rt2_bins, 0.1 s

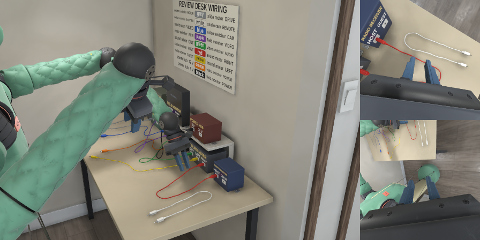R 436 -567 546, 8 52 -85, 16 -85 -50, 30. L 773 -191 125, 13 -45 -88, -96 -28 0, 25. Base. Camera 199 -1352 890, 40 83 -39, 90 -44 -1

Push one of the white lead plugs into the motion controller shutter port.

0 128 128 128 128 128 128 186 120 119 128 128 128 98 198 128 128 128
